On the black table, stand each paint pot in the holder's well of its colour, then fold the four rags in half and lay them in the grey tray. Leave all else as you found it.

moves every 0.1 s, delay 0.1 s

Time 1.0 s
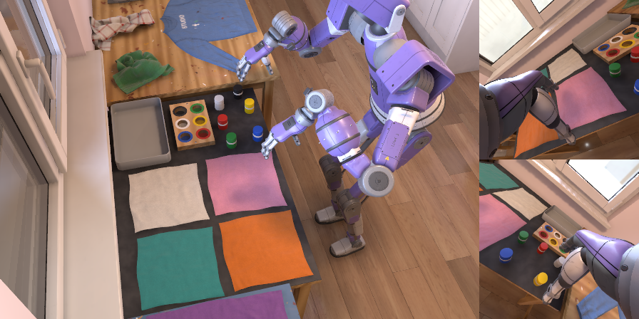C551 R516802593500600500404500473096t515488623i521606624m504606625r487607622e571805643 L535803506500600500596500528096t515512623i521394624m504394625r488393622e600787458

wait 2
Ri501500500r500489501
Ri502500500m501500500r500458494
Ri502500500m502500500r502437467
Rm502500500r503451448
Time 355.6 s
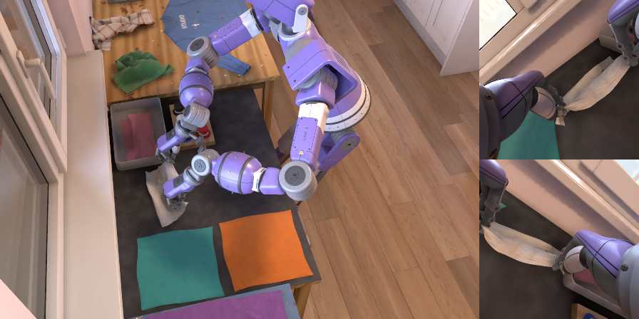C551 R439829514500600500402500481000t511552621i520543623m503564624r487552622e468776595 L448829473500600500598500519000t516464625i521451625m504455624r488453622e540768446

R492474499500499500500 L492473497
R491470499e493483500 L492470497500499500500
R491469499e492481500 L492469497
R491466500e493481500 L492467497e492487498
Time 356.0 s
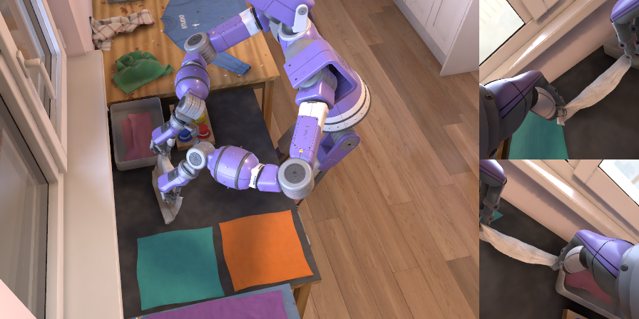C551 R436817514500600500402500480000t511552621i520543623m503564624r487552622e465770595 L445818471500600500598500520000t516464625i521451625m504455624r488453622e538765445

R492467500e494483499 L492467497
R493466500500499500500e495483499 L493466497
R495468500e495483499 L495468499500499499500
R495467501 L496467499
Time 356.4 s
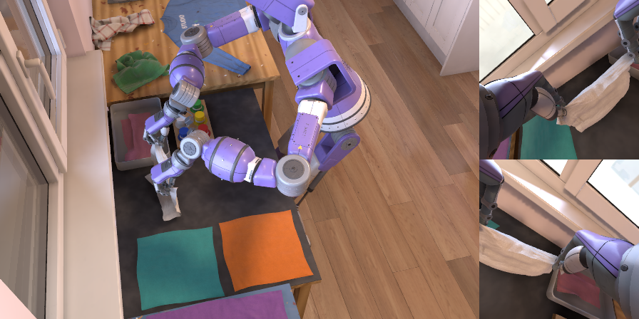C551 R433806514500600500402500480000t511552621i520543623m503564624r487552622e463765595 L442806470500600500598500520000t516464625i521451625m504455624r488453622e536761445

R496467502 L496467500
R496466503 L496466502
R495467506 L496467505
R494471512 L495471510
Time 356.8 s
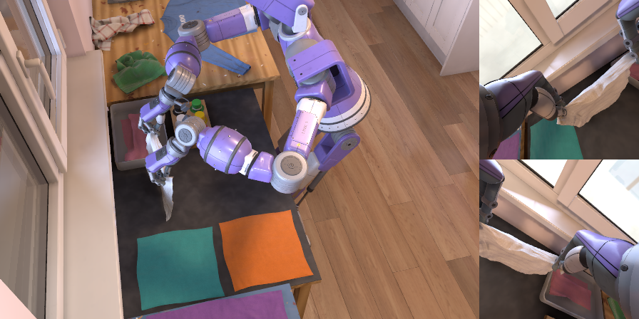C551 R431790515500600499402500480000t511552621i520543623m503564624r487552622e461757595 L441791471501600500598499521000t516464625i521451625m504455624r488453622e531757445

R493474518 L493473516
R492481524e495489522 L492481523
R490486529 L491487528
R490492532 L491493531
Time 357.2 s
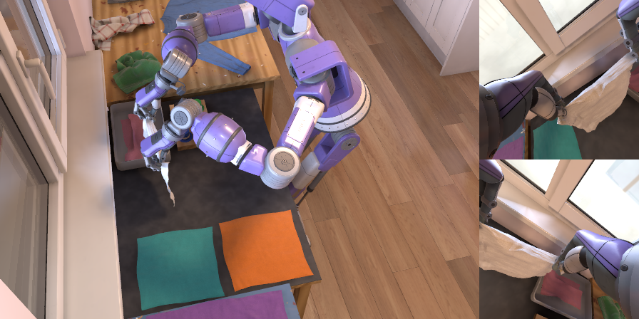C551 R429781521500600499402500480000t511553621i520543623m503564624r487552622e460753600 L438782477501600500598499521000t516464625i521451625m504455624r488453622e526755447

R491496534 L491496532
R492498533 L492497532
R491498533 L492498532e479498513
R491499533 L491499533
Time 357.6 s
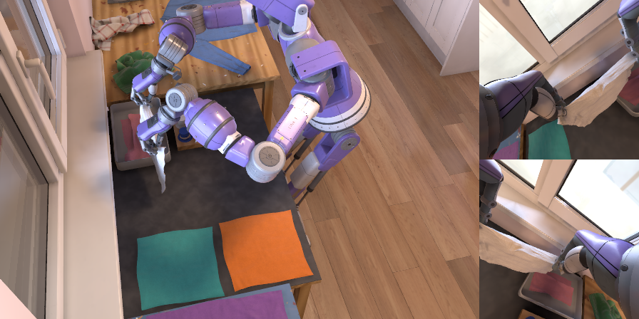C551 R425779536500600499402500480000t511553621i520543623m503565624r487552622e459753615 L434779492501600500598499521000t516464625i521451625m504455624r488453622e514755454

R491500533 L491499532
R491502533 L491501532
R490502533e505500531 L491502532
R490502533 L490503532
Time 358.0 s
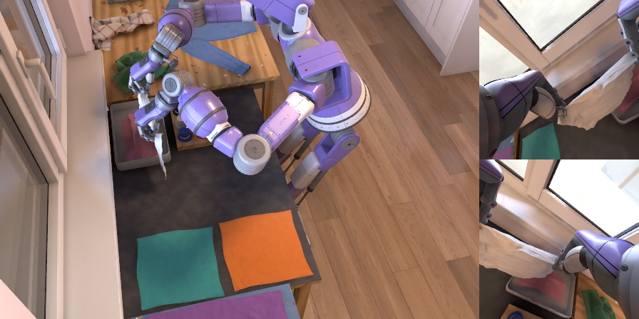C551 R422779549500600499402500479000t511553621i520543623m503565624r487552622e460754627 L431779505501600500598499521000t516464625i521451625m504455624r488453622e505755461

R490503533 L491503532
R490504533 L491504532
R491504532 L491504531
R491504533 L490505532e482498522
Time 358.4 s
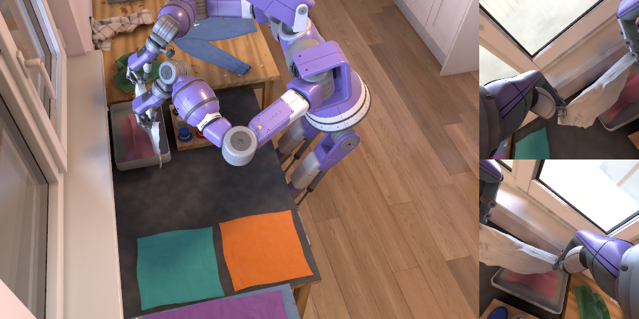C551 R418780563500600500402500479000t511553621i520543623m503565624r487552622e464755639 L427781518501600500598499521000t516464625i521451625m504455624r488453622e497756470

R490504532500499500500 L490505531
R490504531 L491504530
R491504529 L492504528
R493504525e510497519 L492504524
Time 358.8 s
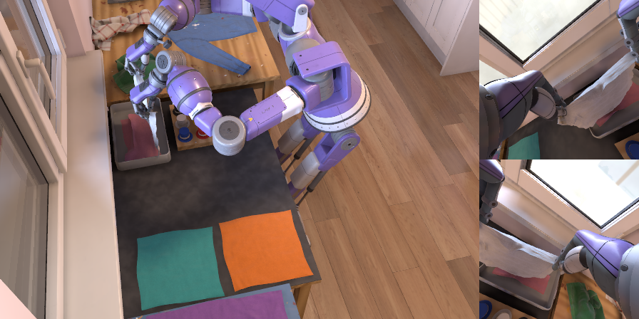C551 R414782575500600499402500479000t511553621i520543623m503565624r487552622e468756648 L423782531501600500598499521000t516464625i521451625m504455624r488453622e490755480

R494503522 L493503521
R494501518 L495502517
R496502514 L496503513
R497501509 L497502508
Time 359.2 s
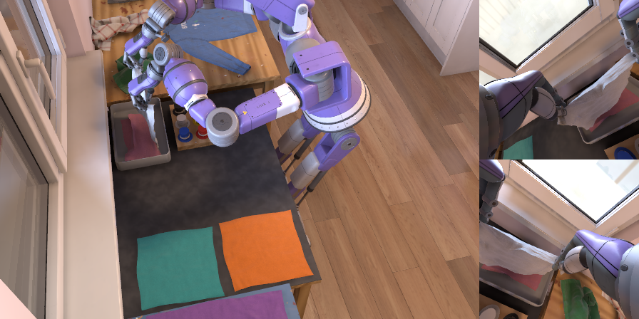C551 R412783584500600499402500479000t511553621i520543623m503565624r487552622e472755654 L421783540501600500598499521000t516464625i521451625m504455624r488453622e487755486

R498501505 L498501504
hold
R500500501
hold
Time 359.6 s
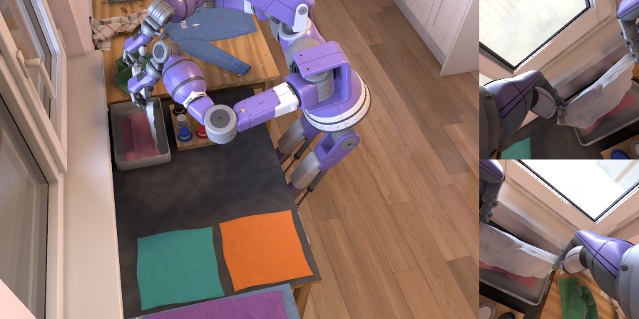C551 R411783586500600499402500479000t511553621i520543623m503565624r487552622e472755655 L420784542501600500598499521000t516464625i521451625m504455624r488453622e487755487

hold
hold
hold
hold
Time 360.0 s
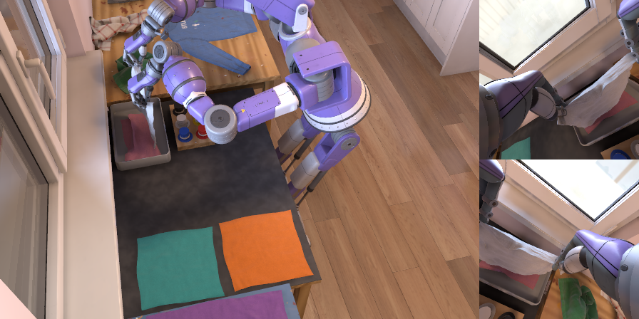C551 R411783586500600499402500479000t511553621i520543623m503565624r487552622e472755655 L420784542501600500598499521000t516464625i521451625m504455624r488453622e487756487

hold
hold
hold
hold
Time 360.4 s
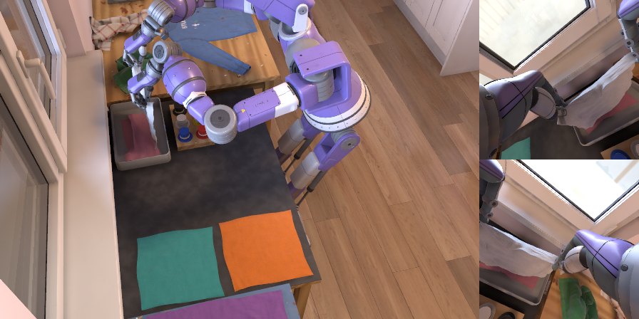C551 R411783586500600499402500479000t511553621i520543623m503565624r487552622e472755655 L420784542501600500598499521000t516464625i521451625m504455624r488453622e487756487

hold
hold
hold
hold
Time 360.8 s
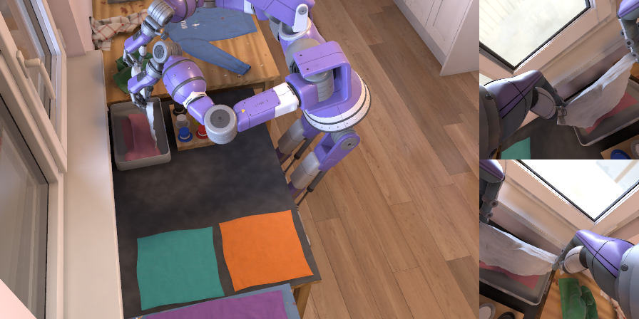C551 R411783586500600499402500479000t511553621i520543623m503565624r487552622e472755655 L420784542501600500598499521000t516464625i521451625m504455624r488453622e487756487

hold
hold
hold
hold
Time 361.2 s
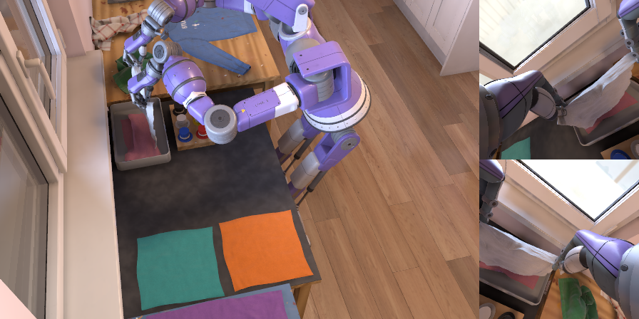C551 R411783586500600499402500479000t511553621i520543623m503565624r487552622e472755655 L420784542501600500598499521000t516464625i521451625m504455624r488453622e487756487

hold
hold
R501501500 L501501500
R502502501
R504504501 L502502500
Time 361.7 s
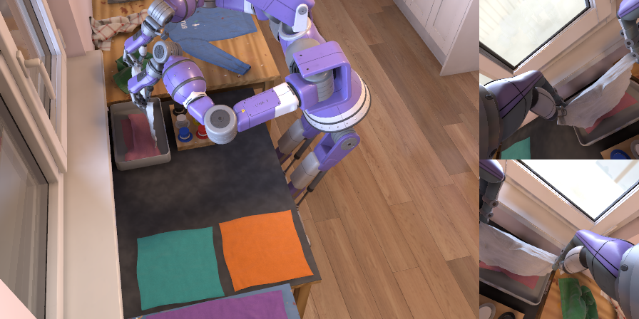C551 R412783586500600500402500479000t511553621i520543623m503565624r487552622e472755655 L420784542501600500598499521000t516464625i521451625m504455624r488453622e487756487

R506505502 L502502500
R509508502 L503503501
R511509503 L504503501
R512510503 L504504502
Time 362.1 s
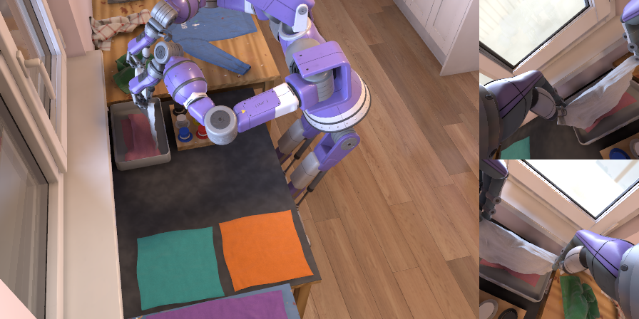C551 R414786587500600500402500479000t511553621i520543623m503565624r487552622e473756656 L421785542501600500598499521000t516464625i521451625m504455624r488453622e487756487

R513510503 L504504502
R513511503 L505504502
R512511502 L505505502
R510512502 L506509502
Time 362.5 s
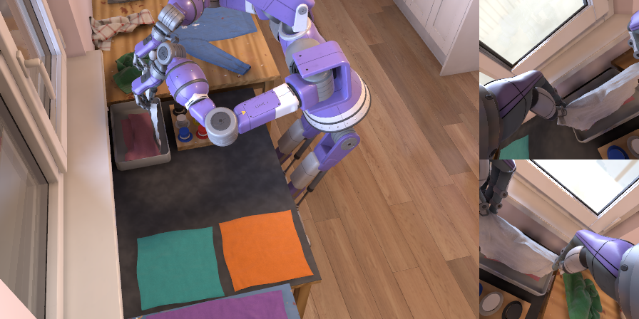C551 R419790588500600499402499479000t511553621i520543623m503565624r487552622e476758659 L423786543501600500598499521000t516464625i521451625m504455624r488453622e487757487

R507513502 L505513503
R503515500 L502515502
R499516499 L499515501500499501500
R494515498500500501500 L495514499
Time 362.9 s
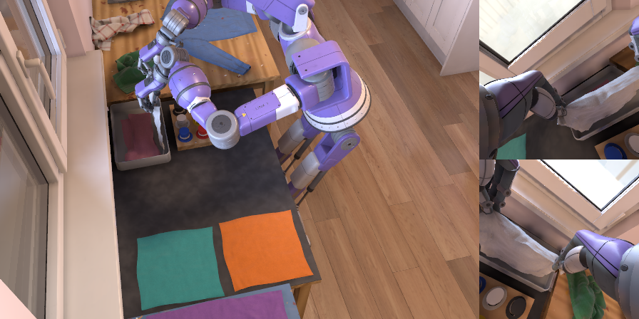C551 R422796588500600500402500479000t511553621i520543623m503565624r487552622e478760661 L424792544501600500598499521000t516464625i521451625m504455624r488453622e488761486

R491513498500500502500 L491513498499500502500e501503499
R489511498499500503500 L488511497499501503500
R488510498499500503500 L487510497499500503500
R487509497499501503500 L488508497500500503500
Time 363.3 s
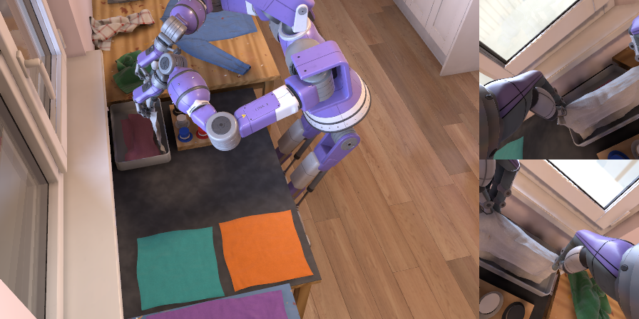C551 R418801587497600499402497479000t511553621i520543623m503565624r487552622e478762660 L421797543498600499598502521000t516464625i521451625m504455624r488453622e489762486

R487509497499500503500e497502496 L488509498500500503500
R487510497499500503500 L488510497500500503500
R488510497500500503500 L488511497499500503500
R488510497500500503500 L489511497499500503500
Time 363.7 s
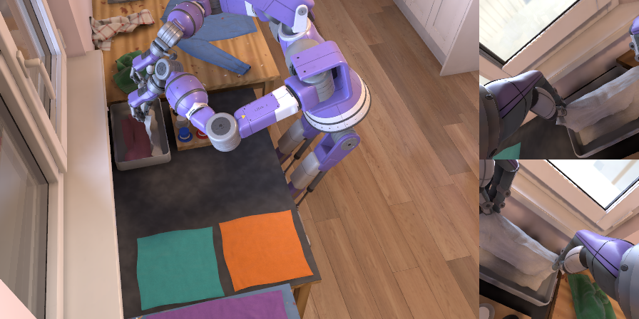C551 R412805586493600498403492479000t511553621i520543623m503565624r487552622e477765658 L415801541494600498598507521000t516464625i521451625m504455624r488453622e489765488

R489511498499500503500 L489512497499500503500
R489511498499500503500 L490511498500500503500
R489512498499500503500 L489511498500500503500
R489511497499500503500 L490511498499500503500
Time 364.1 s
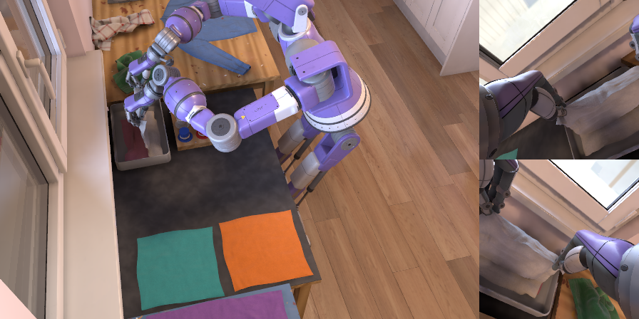C551 R407810585489599497403488479000t511553621i520543623m503565624r487552622e477767656 L410806540490599498597511521000t516464625i521451625m504455624r488453622e489767489

R489512498499500503500 L490512497499500503500
R490512497500500503500 L490512498499500503500
R489512497500500503500 L489511498500500503500
R489511498499500503500 L489511497500500503500e499501504
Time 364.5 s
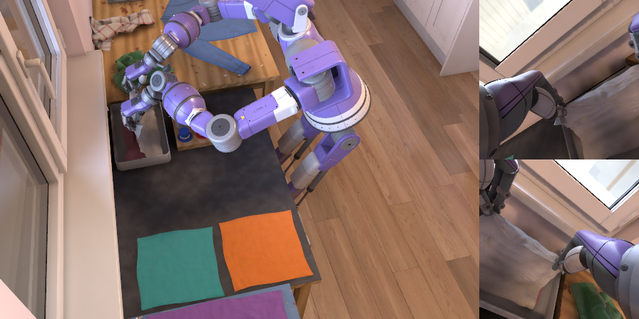C551 R403814584485599497403485479000t511553621i520543623m503565624r487552622e476770654 L406810540486599497597515521000t516464625i521451625m504456624r488453622e489769491

R489511498499500503500 L490512497500500503500
R490511497499500503500 L490511498499500503500
R489512498500500503500 L490512498499500503500
R489511498500500503500 L489511498
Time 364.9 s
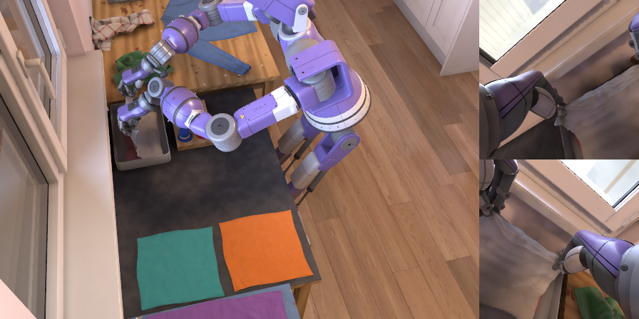C551 R398819583481598496404480479000t511553621i520543623m503565624r487552622e476773651 L401815539482598496596519521000t516464625i521451625m504456624r488453622e489770493

R489511497499500503500 L490511497500500503500
R489512498499501503500 L490512498499500503500
R489512498499501503500 L491512498499500503500
R491512498 L492513498
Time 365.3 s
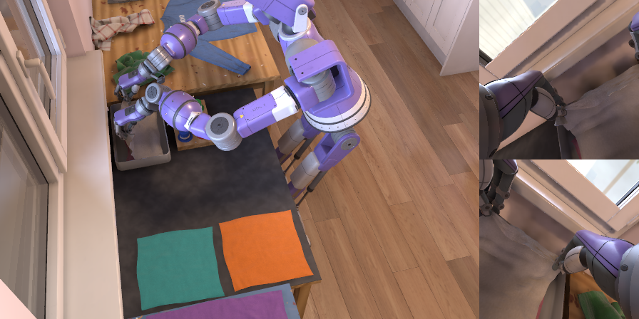C551 R393824582477597495405477480000t511553621i520543623m503565624r487552622e475775648 L397820538478598495595522520000t516464625i521451625m504456624r488453622e489772496

R493512498 L494514498500500502500
R495512498500500501500 L496513499
R496510499 L498510500
R498506500 L499507500
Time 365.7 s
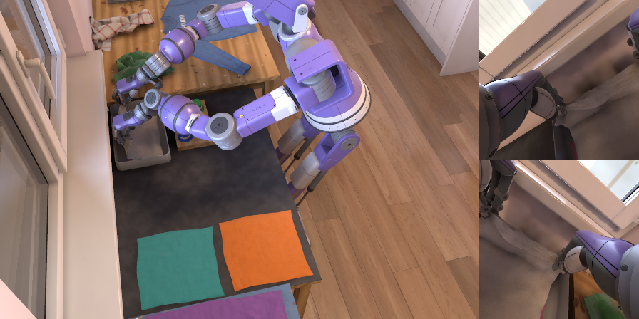C551 R391829581476597495405475480000t511553621i520543623m503565624r487552622e475778645 L395825537477597495595524520000t516464625i521451625m504456624r488453622e489774498

R499503500 L499504500
hold
L500501500
hold
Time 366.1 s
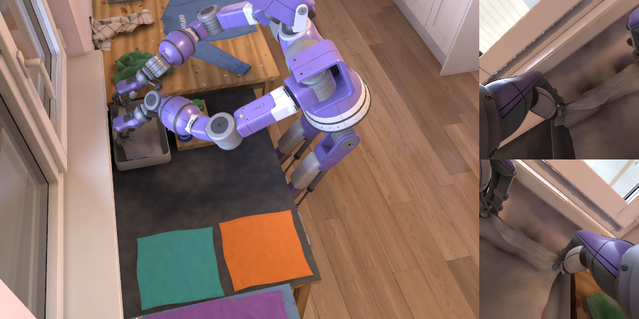C551 R390829581476597495405475480000t511553621i520543623m503565624r487552622e475778645 L395826537477597495595524520000t516464625i521451625m504456624r488453622e489775498

L500500500
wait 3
L500499499
hold
hold
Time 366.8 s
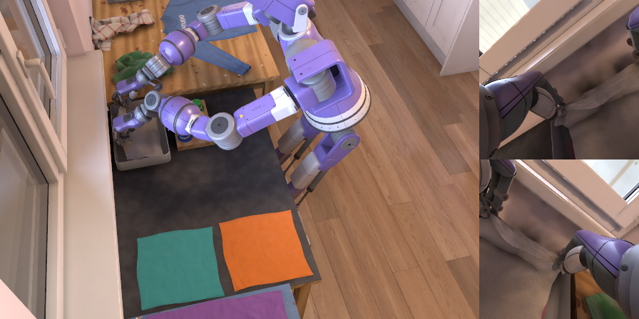C551 R390829581476597495405475480000t511553621i520543623m503565624r487552622e475778645 L395826537477597495595524520000t516464625i521451625m504456624r488453622e489775498

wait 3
R501501500 L501501500500500499500
R502501500500500499500 L502501501
R504501501500500498500e498495502 L505501502500500498500
R506501502501500497500 L508502502501500497500
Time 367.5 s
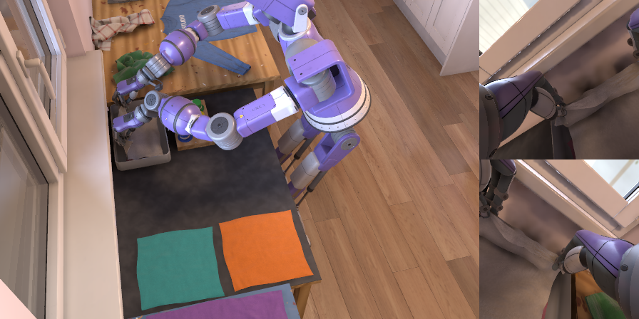C551 R391830581477597495405477480000t511553621i520543623m503565624r487552622e475778645 L396826537478597495595522520000t516464625i521451625m504456624r488453622e489775498

R508502502501499496500 L511503502501500496500
R511503502501499495500 L512504502501500495500
R511503503501500494500 L513505503501500495500e501499496
R512505503502500494500 L513506503501500494500e501499496
